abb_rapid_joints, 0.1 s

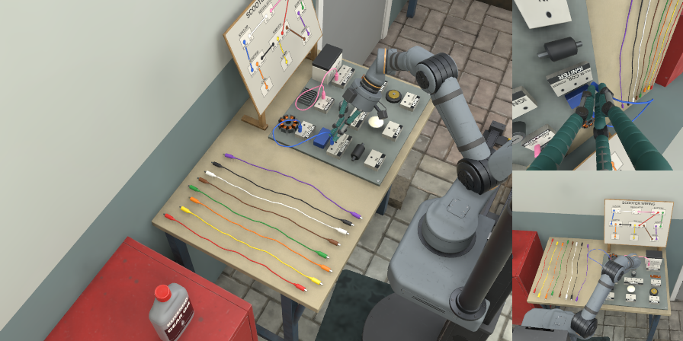R joints 96 -66 49 82 24 69 -105, 506 -225 83, 28 51 -81, -55 78 30, 9. Torso joints 770. Base. Camera 2 911 1653, 34 -46 -82, -85 -52 -6
MoveAbsJ [96.3,-66.2,48.8,81.9,24.0,68.9,-105.2], vmax, fine, tool0;
g_MoveTo 9.5;
Set_torso [769.9];
Set_base [0.0,0.0,0.0];

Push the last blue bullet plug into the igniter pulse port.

MoveAbsJ [96.5,-66.4,49.2,82.1,24.5,68.3,-105.6], vmax, fine, tool0;
g_MoveTo 7.2;
Set_base [0.0,-0.1,0.0];
